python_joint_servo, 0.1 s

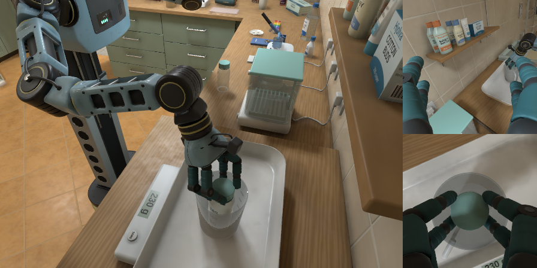R joints 58 50 -38 68 -132 80 -63, 639 -477 177, 43 -18 -89, -39 -92 0, 30, tips 19 -23 130, 19 23 130, -19 23 130, -19 -24 130. L joints 58 39 -26 129 -122 59 -78, 492 41 508, 68 -73 -7, -73 -65 -22, 112, tips 19 66 131, 19 -66 131, -19 -66 131, -19 66 131. Torso joints 785. Camera 690 -776 604, -22 70 -68, 95 30 0
right.servo_j([1.011, 0.873, -0.667, 1.179, -2.299, 1.389, -1.103])
right.gripper.move(0.030)
right.move_thumb(0.019, -0.023, 0.130)
right.move_index(0.019, 0.023, 0.130)
right.move_middle(-0.019, 0.023, 0.130)
right.move_ring(-0.019, -0.024, 0.130)
left.servo_j([1.019, 0.676, -0.461, 2.255, -2.130, 1.023, -1.363])
left.gripper.move(0.112)
left.move_thumb(0.019, 0.066, 0.131)
left.move_index(0.019, -0.066, 0.131)
left.move_middle(-0.019, -0.066, 0.131)
left.move_ring(-0.019, 0.066, 0.131)
torso.move(0.785)

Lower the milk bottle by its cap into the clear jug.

right.gripper.move(0.016)
right.move_thumb(0.019, -0.019, 0.129)
right.move_index(0.019, 0.016, 0.128)
right.move_middle(-0.018, 0.016, 0.128)
right.move_ring(-0.018, -0.016, 0.128)
